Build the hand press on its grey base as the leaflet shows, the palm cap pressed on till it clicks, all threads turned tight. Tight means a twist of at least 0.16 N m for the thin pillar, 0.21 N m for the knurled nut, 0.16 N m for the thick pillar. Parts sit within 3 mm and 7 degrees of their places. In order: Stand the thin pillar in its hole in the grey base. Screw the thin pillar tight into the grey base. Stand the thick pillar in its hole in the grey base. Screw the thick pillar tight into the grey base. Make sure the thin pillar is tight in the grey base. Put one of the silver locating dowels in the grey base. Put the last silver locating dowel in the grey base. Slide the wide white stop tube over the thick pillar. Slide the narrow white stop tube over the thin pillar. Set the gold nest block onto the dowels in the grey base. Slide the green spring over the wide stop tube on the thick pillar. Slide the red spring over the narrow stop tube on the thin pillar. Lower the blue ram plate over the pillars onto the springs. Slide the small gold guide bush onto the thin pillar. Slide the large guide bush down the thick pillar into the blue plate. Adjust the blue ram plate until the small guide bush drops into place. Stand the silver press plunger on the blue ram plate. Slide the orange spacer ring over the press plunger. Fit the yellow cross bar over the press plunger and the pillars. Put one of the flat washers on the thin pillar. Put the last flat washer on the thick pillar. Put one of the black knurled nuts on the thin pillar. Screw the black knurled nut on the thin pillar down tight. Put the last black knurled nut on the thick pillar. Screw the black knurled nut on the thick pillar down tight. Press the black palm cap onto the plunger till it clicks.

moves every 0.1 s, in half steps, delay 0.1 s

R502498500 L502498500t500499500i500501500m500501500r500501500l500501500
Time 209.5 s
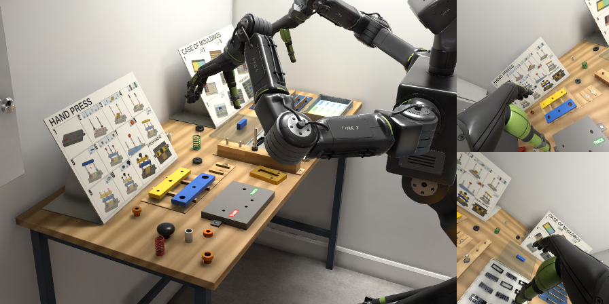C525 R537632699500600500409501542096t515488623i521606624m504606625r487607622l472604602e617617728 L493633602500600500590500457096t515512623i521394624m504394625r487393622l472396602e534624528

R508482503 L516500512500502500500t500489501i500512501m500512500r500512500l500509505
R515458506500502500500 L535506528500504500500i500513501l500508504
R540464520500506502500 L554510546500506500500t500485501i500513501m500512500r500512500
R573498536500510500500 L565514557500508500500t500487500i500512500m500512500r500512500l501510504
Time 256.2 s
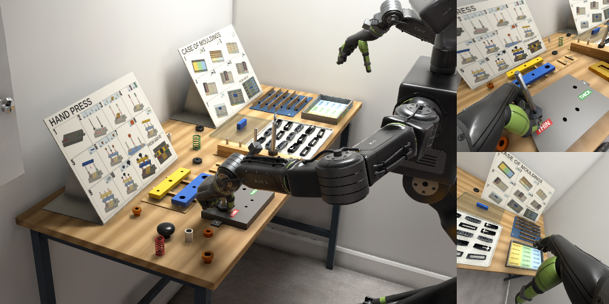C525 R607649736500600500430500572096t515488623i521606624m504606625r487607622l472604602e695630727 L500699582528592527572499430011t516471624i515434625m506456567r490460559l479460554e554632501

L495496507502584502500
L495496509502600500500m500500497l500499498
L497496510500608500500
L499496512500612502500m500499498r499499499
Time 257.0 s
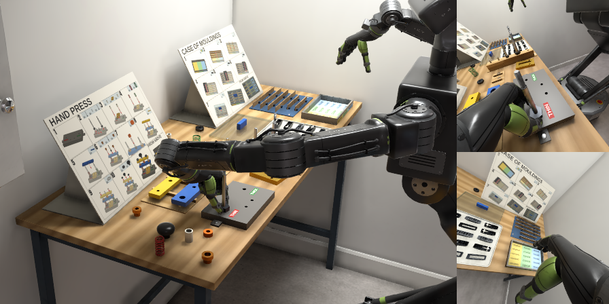C525 R606649736500600500430500572096t515488623i521606624m504606625r487607622l472604602e695630727 L500699583534592482452501412012t517472624i515434625m506455563r490458557l478459551e531637537

L504496504498538500500
L504496504498538500500
L505496506498544500500e490494551
L507496507498568500500
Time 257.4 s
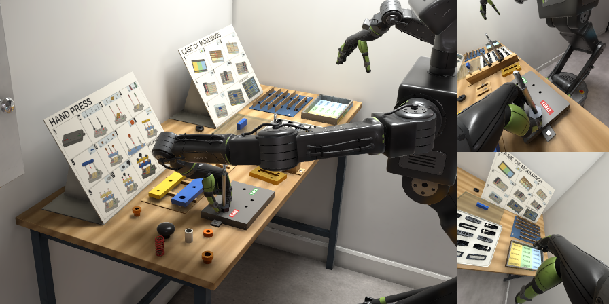C525 R606648736500600500430500572096t515488623i521606624m504606625r487607622l472604602e695630727 L500699583528592473429500430012t516472624i515434625m506455563r490458556l478458550e528637547

L511496507498596500500e491486578
L513496507498610500500
L513496505498612500500
L512496501498612500500e498466518
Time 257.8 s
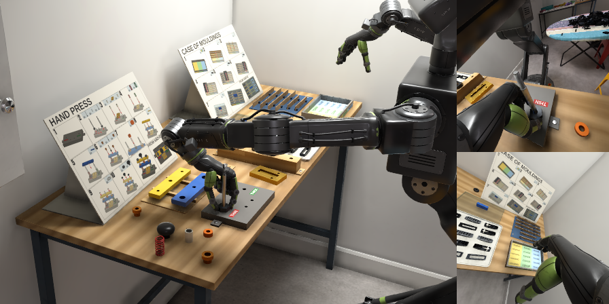C525 R606649736500600500430500572096t515488623i521606624m504606625r487607622l472604602e695630727 L500699583502592462400500496012t516472624i515434625m506455563r490458556l478458550e527634558

Re500502500 L514496498498614500500e500456504
L514496496498614500500e501460490
L511496495498604500500t498477493i504521493r500499500e503464477
L508496497498566500500e502480484
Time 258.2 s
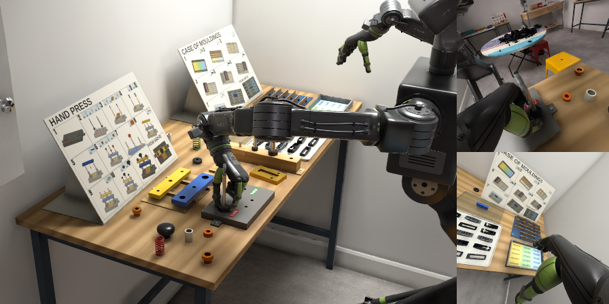C525 R606649736500600500430500572096t515488623i521606624m504606625r487607622l472604602e695630727 L501699583473592473428500569012t516472624i515434625m506455563r490457556l478458550e527626556

L506496499498526500500e501492494
hold
hold
L504488500498488502500t498483495i501517495
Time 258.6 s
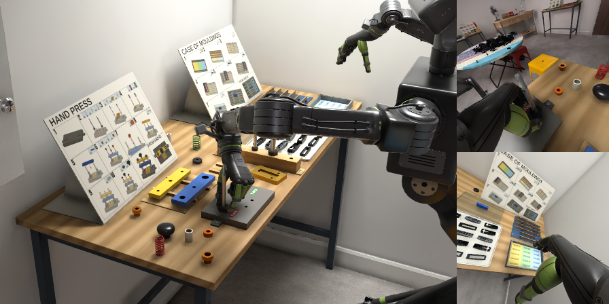C525 R606649736500600500430500572096t515488623i521606624m504606625r487607622l472604602e695630727 L501699583471592476436500577012t516471624i517434625m506455563r490457556l478458550e527625555

L504482500498472502500t499494499i500506499
L502478502498440500500t501501500i500499500
L498476502498408500500t503502500i501496500
L494486501500394500500t503504499i501493500e500522514
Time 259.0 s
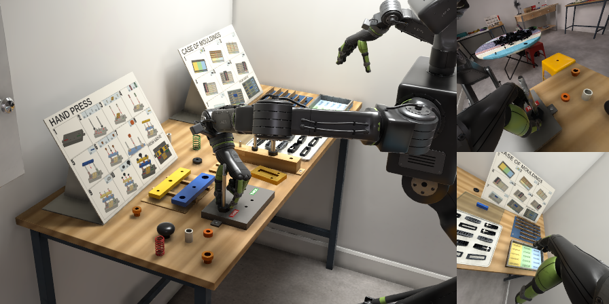C525 R607649736500600500430500572096t515488623i521606624m504606625r487607622l472604602e695630727 L501696584483592465410500544013t515472625i516434625m506455563r490457556l478458550e527628558

L490498499500392500500t501508500i500494500m500501505r500502503l500501503
L490500497500392502500t499506500i499496500m500502507r500501503
L491500493500392500500m500502507r500502506l501502506
L491498491502392500500i499499500m500500506r500501503l500501503e505510441
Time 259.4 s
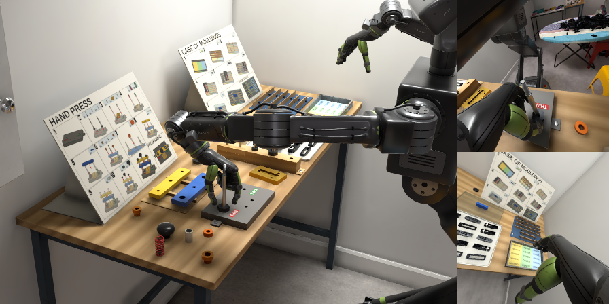C525 R606649737500600500430500572096t515488623i521606624m504606625r487607622l472604602e695630727 L501695584514592462406500465022t515480624i516427625m506457569r490458560l478460554e527633555

L493498491502392502500m500500505r500500502e510502414
L495498489500392502500r500500502l500500502e520494391
L496500486502392500500e534492375
L497498488502392502500r500500502
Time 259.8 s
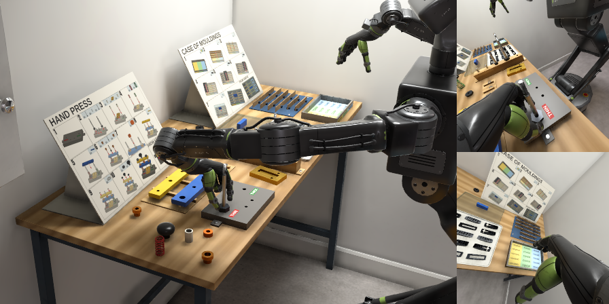C525 R606649736500600500430500572096t515488623i521606624m504606625r487607622l472604602e695630727 L500696583536592483460499408023t515480624i515427625m506457574r490459563l478460557e531633534

L501498488502392502500r500500502l501500502
L503496488502392502500r500500502
Re498500500 L507498489500392502500e582486390
L507498491500402502500r500501501
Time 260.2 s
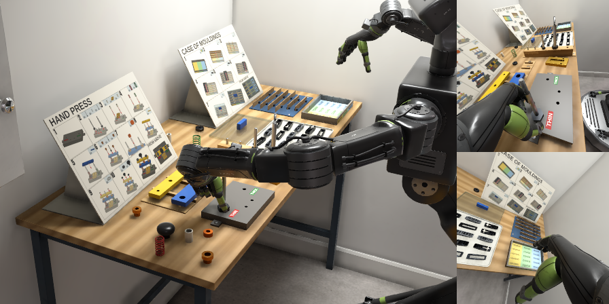C525 R606648736500600500430500572096t515488623i521606624m504606625r487607622l472604602e695630727 L500696582536592513538498408023t515480624i515427625m506457574r490459565l479460559e546631509

L507498495502416502500r500501501
L508498497502430502500
L508498499500440500500
L506498499500446500500
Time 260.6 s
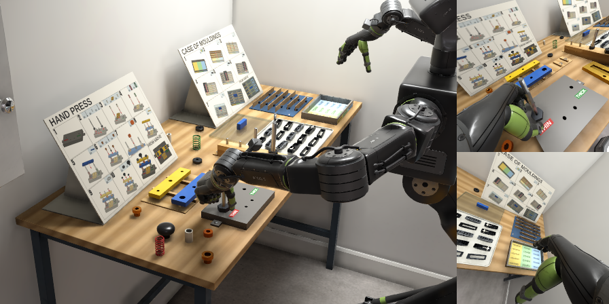C525 R607648736500600500430500572096t515488623i521606624m504606625r487607622l472604602e695630727 L501695581523592530580499440023t515480624i515427625m506457574r490460566l479460559e557630498

L504498500500450500500
L504498500500450500500
L506500497500450500500
L506500499500446500500
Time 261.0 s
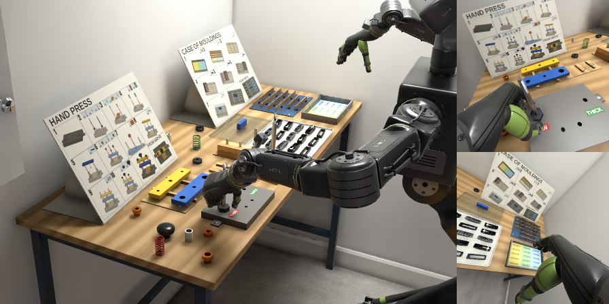C525 R607649736500600500430500572096t515488623i521606624m504606625r487607622l472604602e695630727 L502695582511592537596500473023t515480624i515427625m506457574r490460566l479460559e561631495

L504500500500440500500
L504510500500430502500
L504518502500424502500
L500512502502446502500
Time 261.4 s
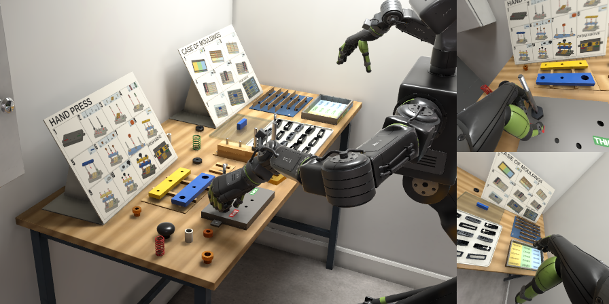C525 R607648736500600500430500572096t515488623i521606624m504606625r487607622l472604602e695630727 L502697582492592538598500521023t515480624i515427625m506457574r490460566l479460559e556631499

hold
hold
hold
hold
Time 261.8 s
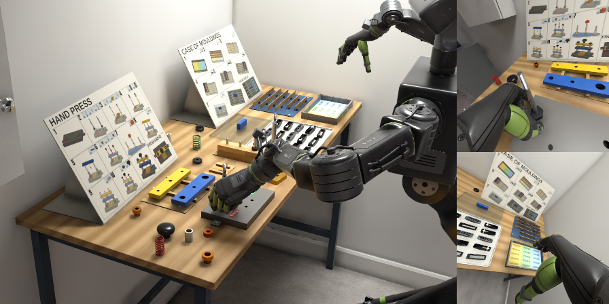C525 R607649736500600500430500572096t515488623i521606624m504606625r487607622l472604602e695630727 L502698582488592537595500531023t515480624i515427625m506457574r490460566l479460559e554631501

hold
L498500502t500495500i500504500
L498502502500502500500
L498502500500504500500t500495500i500505500
L500500498498506500500t500495500i500505500
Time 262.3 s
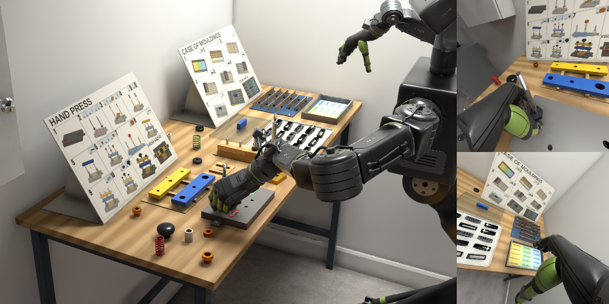C525 R607649736500600500430500572096t515488623i521606624m504606625r487607622l472604602e695630727 L501698582488592537596500529018t515476624i515430625m506457574r490460566l479460559e553631501

L500500498500512500500t500496500i500505500
L498500500500524500500t500496500i500505500
L496500500500546498500t500499500i500502500
L496500498500564498500t500491498i501510498m500500499r500500499
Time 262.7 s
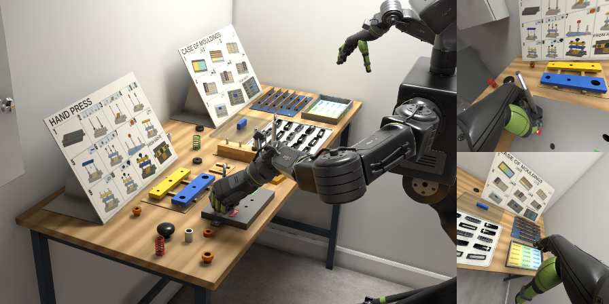C525 R607649736500600500430500572096t515488623i521606624m504606625r487607622l472604602e695630727 L501698582494592538599500516013t515473625i515432626m506457574r490460566l479460559e557632498

L496498498500564500500t501483495i503518494m500500497r500500497l500500497
L496498500500558500500t502478492i504524491
L494498503500554500500t501479493m500500497r500500497
L496498502502552500500t501478493i503524492m500500497r500500497l501499498
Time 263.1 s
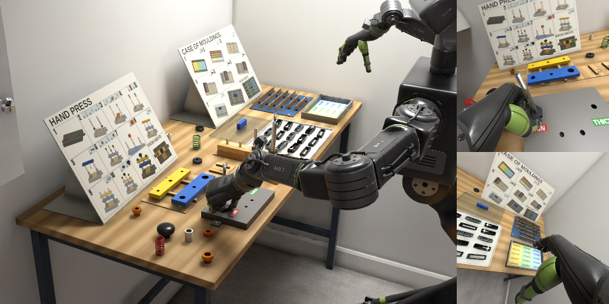C525 R606648736500600500430500572096t515488623i521606624m504606625r487607622l472604602e695630727 L501698582512592537596499471010t516471624i516434625m506457571r490460563l479460557e560632496

L496496502500550500500m500500497l501499498
L496498502500550500500m500500497r500500497l501499498e480492518
L496498502500554500500t502477492m500500497r500500497l500500498
L496498502500560500500
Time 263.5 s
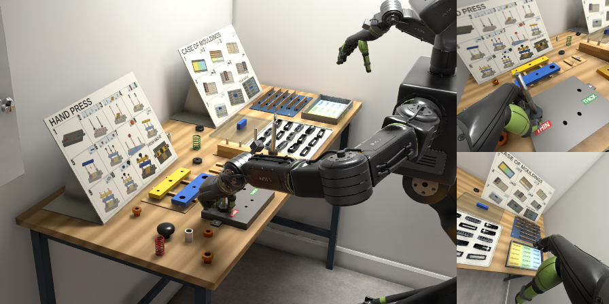C525 R607648736500600500430500572096t515488623i521606624m504606625r487607622l472604602e695629727 L500698582524592530579499439011t515471624i515434625m507457568r490460560l479459554e555630500

L494498505500574500500m500500497r500499497l500500498
L495498507502588500500
L497498510502600500500
L499496510502608502500m500499498r499499499l500499499
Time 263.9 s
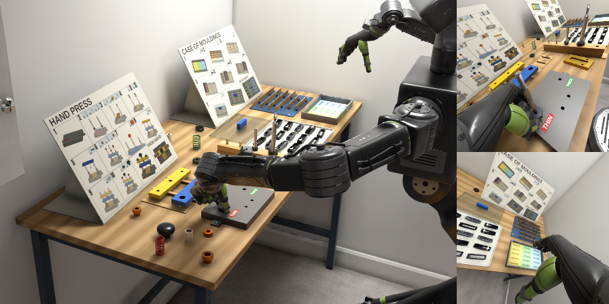C525 R607649736500600500430500572096t515488623i521606624m504606625r487607622l472604602e695629727 L500699582537592512534499406011t516471624i515434625m507457564r490459557l479459552e543633513

L501498512500610500500
L503498512500610500500e435510636
L505496511498610500500r500498499e451506636
L507496509498606500500e466502627
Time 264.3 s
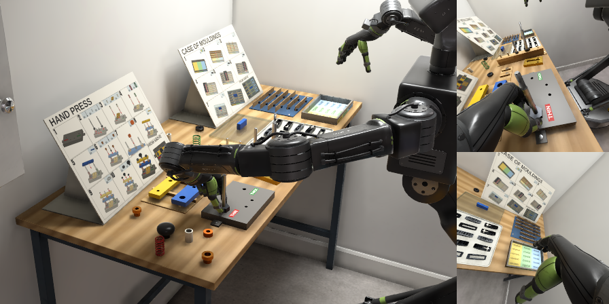C525 R606649736500600500430500572096t515488623i521606624m504606625r487607622l472604602e695630727 L499699583535592483456500410011t516471624i515435625m507456563r490458556l478458551e530636539

L507496507498580500500e482494591
L506496503498554500500
L506496501498540500500
L506496501498538500500t499476492m500499500
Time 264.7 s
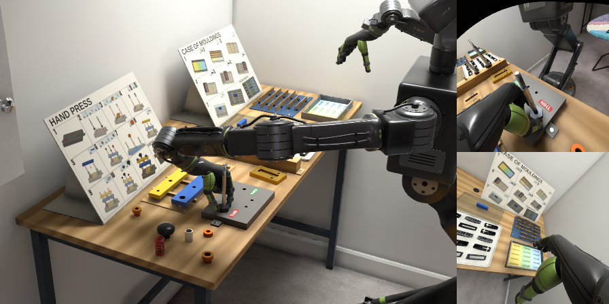C525 R606649736500600500430500572096t515488623i521606624m504606625r487607622l472604602e695629727 L500699583522592468417500444012t517472624i515435625m507456563r490457556l478458551e528636553

L504496502498538500500
L506496501498542500500
L508496503498566502500e497486527
L510498503498594502500e499476524
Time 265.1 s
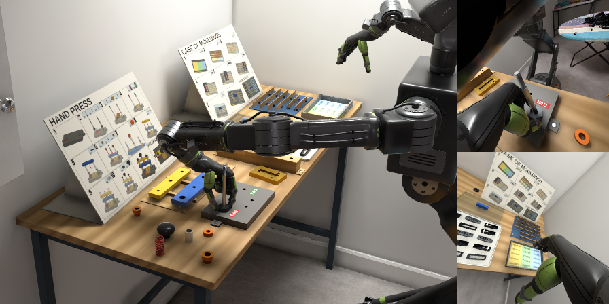C525 R606649736500600500430500572096t515488623i521606624m504606625r487607622l472604602e695630727 L500699583511592463404500472012t516472624i515435625m507455563r490457556l478458551e527634558

L512496501496606500500e500470516
L512496499496610500500e500466502
L511498495498610500500e502462484
L511496495498602500500e503466475
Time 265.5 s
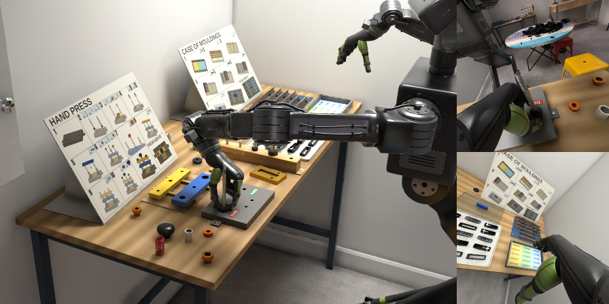C525 R606649736500600500430500572096t515488623i521606624m504606625r487607622l472604602e695630727 L501699583482592465412500547012t516472624i515435625m507455563r490457556l478458551e527627558

L507496495498566500500e502478484
hold
hold
hold
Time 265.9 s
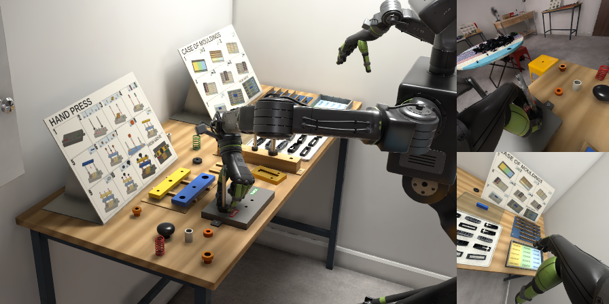C525 R606649736500600500430500572096t515488623i521606624m504606625r487607622l472604602e695630727 L501699583471592475436501577012t516472624i515435625m507455563r490457556l478458551e527625556

L504490500500488502500t500482495i503517495
L502482502500472504500t500494499i501506499
L500478502500440502500t501501500i500499500
L496478502500408502500t501503500i499497500e499504524
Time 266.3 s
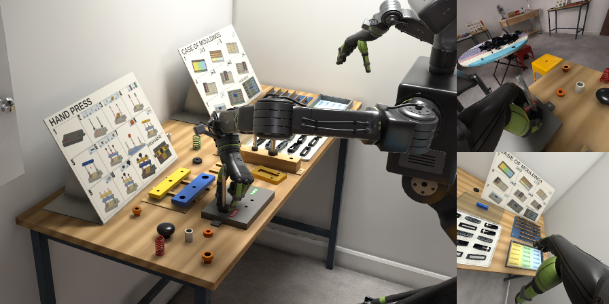C525 R606649736500600500430500572096t515488623i521606624m504606625r487607622l472604602e695630727 L501698583474592471426500567013t514473625i516434626m507455563r490457556l478458551e527626557

L492488503500394500500t501506500i500494500e501512522
L490496501502392502500t500508500i500492500m500501505r500502504l500501501e498522504
L491500495502392500500m500502507l501502505e498528484
L489498493502390500500m500502507r500502507l500501504e502522464
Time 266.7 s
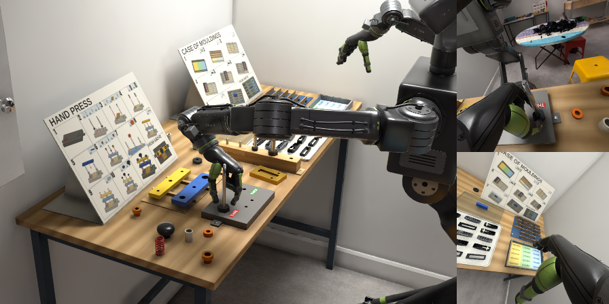C525 R606649737500600500430500572096t515488623i521606624m504606625r487607622l472604602e695630727 L501695584501592461400499495021t515478625i515428626m507456565r490458558l478459552e527630558

L491500491502390500500t500501500m500500506r500500504l500501503e503520439
L493500491502392500500m500500505r500500504l500500502
L495500489502392500500r500500502
L497498488502392502500r500500502l500500502
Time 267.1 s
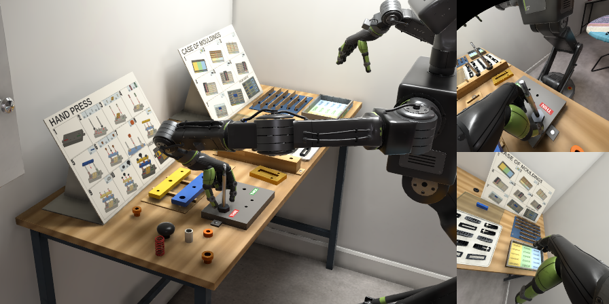C525 R606649736500600500430500572096t515488623i521606624m504606625r487607622l472604602e695630727 L500696584529592474435500424024t515480625i515426626m507457573r490459563l478460556e529633541

Re500500500 L498498486502390502500r500500502e551486365
L501496488502390500500l500500502e565484368
L503498488502390500500r500501501e576488376
L505500489500392502500e582490390
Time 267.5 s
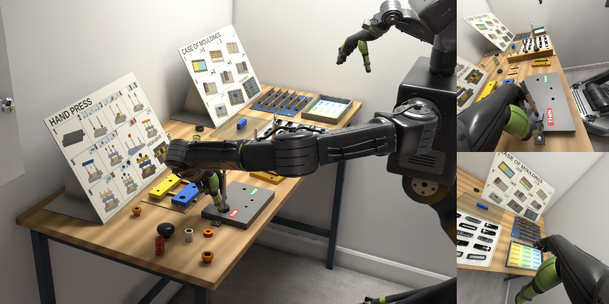C525 R606649736500600500430500572096t515488623i521606624m504606625r487607622l472604602e695630727 L499695582539592503510499400024t515480625i515426626m507457574r490459566l478460558e542630514

L509498491500404502500e577490413
L509498495502416502500l501501501
L508498497502430502500
L506498499502442500500
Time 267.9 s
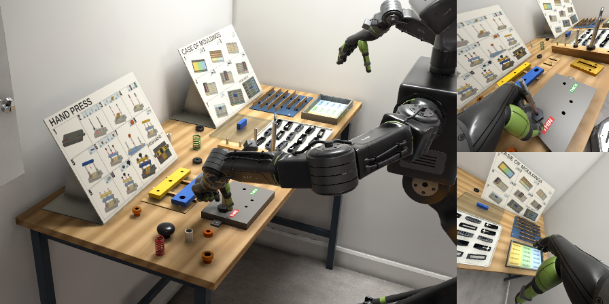C525 R607648736500600500430500572096t515488623i521606624m504606625r487607622l472604602e695630727 L500695582527592527570500429024t515480625i515426626m507457574r490460566l479461559e556629500

L506498499500448500500e527512475
L506498499500450500500
L506500497500450500500
L504500500500448500500
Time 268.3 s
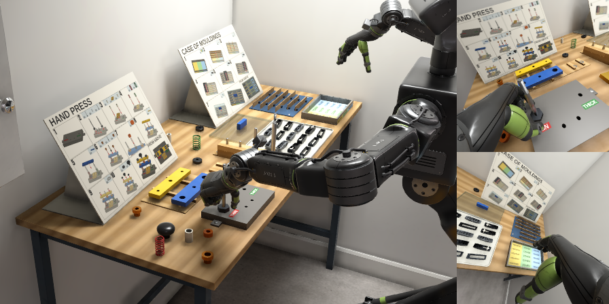C525 R607649736500600500430500572096t515488623i521606624m504606625r487607622l472604602e695630727 L501695582515592535592500460024t515480625i515426626m507457574r490460566l479461560e561631496

L504500500500444500500
L504500500500440500500
L504508500500430502500
L504516502502422502500
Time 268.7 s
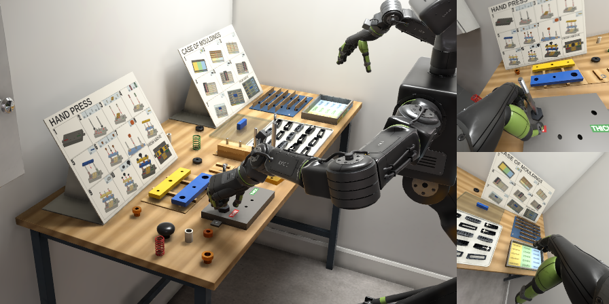C525 R607648736500600500430500572096t515488623i521606624m504606625r487607622l472604602e695630727 L502695582500592538600500501024t515480625i515426626m507457574r490460566l479461560e558631497

L502512502502446502500
L500506502500478502500
hold
L500500498
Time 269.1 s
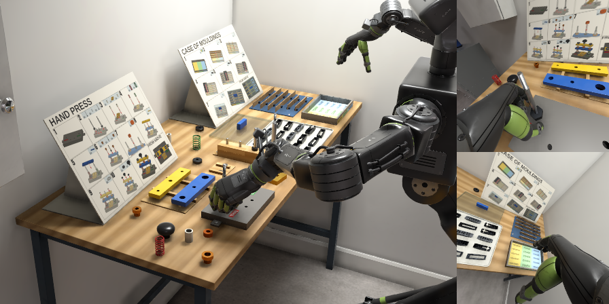C525 R606649736500600500430500572096t515488623i521606624m504606625r487607622l472604602e695630727 L502698582486592537595501532024t515480625i515426626m507457574r490460566l479461560e553631502

hold
hold
L498500500500500498500t500495500i500505500
L496502500500502496500
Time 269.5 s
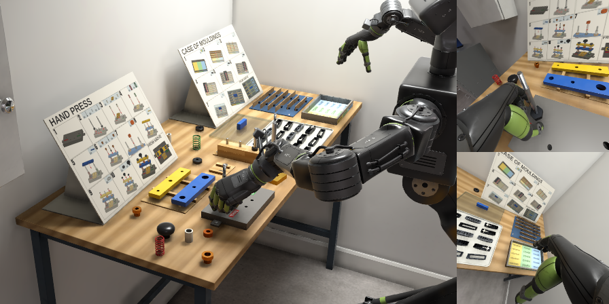C525 R607649736500600500430500572096t515488623i521606624m504606625r487607622l472604602e695630727 L502698582487592537595501532022t515479625i515427626m507457574r490460566l479461560e553631502

L496500500500504496500t500495500i500506500
L498500498500506498500t500495500i500506500
L500498498500512500500t500496500i500506500
L500498498500520500500t500496500i500503500
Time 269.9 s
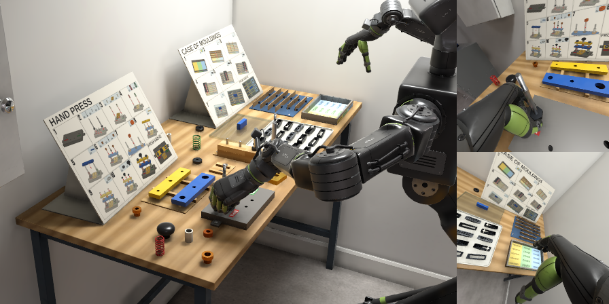C525 R606649736500600500430500572096t515488623i521606624m504606625r487607622l472604602e695630727 L501698582490592537596499527013t516473625i515433626m507457574r490460566l479461560e554631501

L498500498500544498500t499496499i500506498
L494500499500566498500t500488496i502515495m500500498r500499498l500499498
L494500501502568500500t501480493i504523492m500500497r500500497l501500497
L496498500502560500500t501478493i504524492l501500497
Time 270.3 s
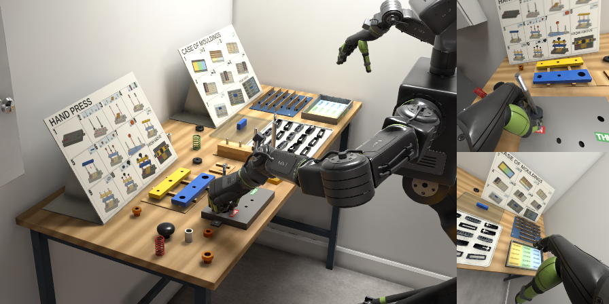C525 R607649736500600500430500572096t515488623i521606624m504606625r487607622l472604602e695630727 L501698582506592538599498488011t516472624i515434625m507457572r490460564l479461558e559632497

L496498500502554500500m500500497r500500497l501500497
L496498500502552500500m500500497r500500497
L496498500502550500500m500500497r500500497l500500498
L496498502500550502500m500500497r500500497l500500498
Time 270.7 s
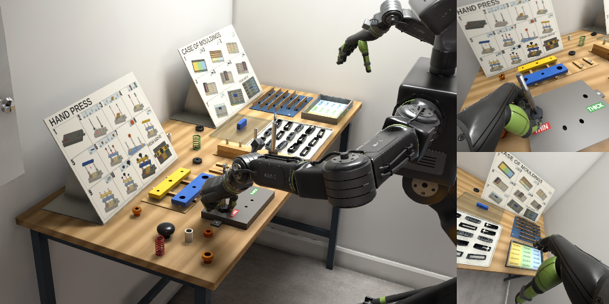C525 R606649736500600500430500572096t515488623i521606624m504606625r487607622l472604602e695630727 L500698582520592534588498452011t516472624i515435625m507457569r490460561l479461555e558631497

L496498502500554502500
L496498502500560500500m500500497r500499497l500499498
L494498505500572500500
L497498506502584500500m500500497l500499498
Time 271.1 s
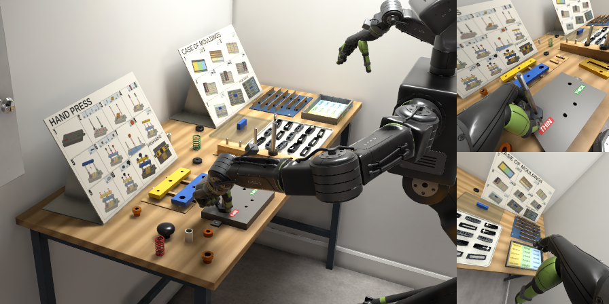C525 R607649736500600500430500572096t515488623i521606624m504606625r487607622l472604602e695630727 L500699582532592522559498419011t516472624i515435625m507456566r491460558l479460553e551632504

L497498508502596500500e431508582
L499498510502606500500m500499498r499499499l500499499e424506607
L501498510500610500500
L503498510500610500500
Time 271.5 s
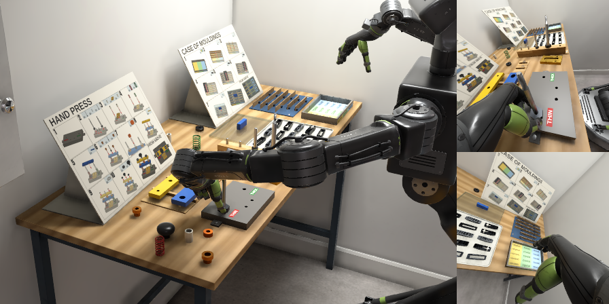C525 R606649736500600500430500572096t515488623i521606624m504606625r487607622l472604602e695630727 L499699583539592495488500401011t516472624i515435625m507456563r490459557l478459551e536634525

L505498509500610500500t500479493r500498499
L507498509500612500500e467506635
L509498507498612502500e477496617
L511496505498610502500e486492590
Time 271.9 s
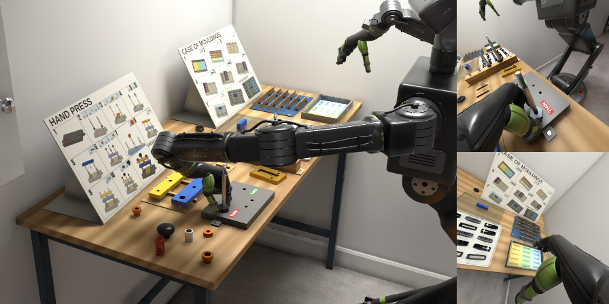C525 R606649736500600500430500572096t515488623i521606624m504606625r487607622l472604602e695630727 L500699583524592469420501440012t516472624i515435625m507455563r490457556l478459551e528636551

L510498503498610500500e497488563
L510498501498612500500e500476538
L512498499498612500500e500470516
L512498497498610502500e500470496
